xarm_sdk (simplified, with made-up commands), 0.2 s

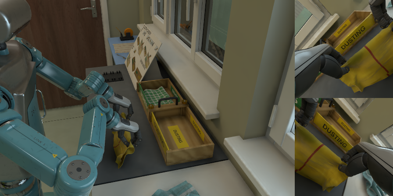R 488 -136 84, 0 0 -100, 100 -2 0, 0, tips 16 42 122, 20 56 124, 5 56 123. L 490 31 84, 0 0 -100, -100 2 0, 0, tips 16 -42 122, 21 -57 124, 4 -55 123. Base. Camera 393 -878 735, 19 84 -51, 97 -24 -2
right.set_servo_cartesian([488.0, -136.3, 83.6, -179.8, 0.1, 89.0])
right.set_gripper_position(0)
right.move_thumb(15.9, 41.6, 122.0)
right.move_index(20.4, 55.7, 124.2)
right.move_middle(4.7, 55.5, 123.4)
left.set_servo_cartesian([490.4, 30.5, 84.0, 180.0, 0.0, -90.9])
left.set_gripper_position(0)
left.move_thumb(16.2, -42.3, 121.7)
left.move_index(20.7, -56.6, 124.2)
left.move_middle(4.1, -55.4, 123.2)
base.move(0.0, 0.0, 0.0)

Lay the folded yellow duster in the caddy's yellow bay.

right.set_servo_cartesian([491.5, -136.4, 93.1, -179.9, 0.1, 89.6])
right.set_gripper_position(2)
right.move_thumb(16.8, 49.4, 119.0)
right.move_index(20.0, 48.5, 121.4)
right.move_middle(4.8, 54.2, 122.9)
left.set_servo_cartesian([492.3, 30.1, 92.8, 179.8, 0.0, -90.5])
left.set_gripper_position(2)
left.move_thumb(16.7, -49.4, 119.1)
left.move_index(20.3, -49.6, 121.4)
left.move_middle(4.1, -53.4, 123.2)
